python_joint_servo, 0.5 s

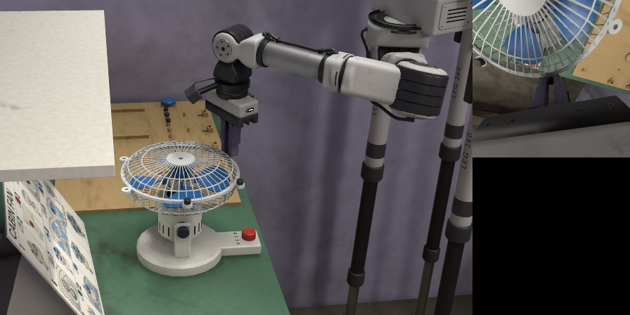R joints -60 103 81 124 -106 -90 -73, 630 -23 204, 0 0 -100, 16 -99 0, 12. Torso joints 651. Base. Camera 1358 1205 930, -46 -76 -46, -87 50 4
arm.servo_j([-1.054, 1.800, 1.415, 2.157, -1.850, -1.571, -1.280])
arm.gripper.move(0.012)
torso.move(0.651)
base.move(0.000, 0.000, 0.000)

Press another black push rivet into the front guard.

arm.servo_j([-1.055, 1.810, 1.391, 2.150, -1.870, -1.587, -1.279])
arm.gripper.move(0.024)
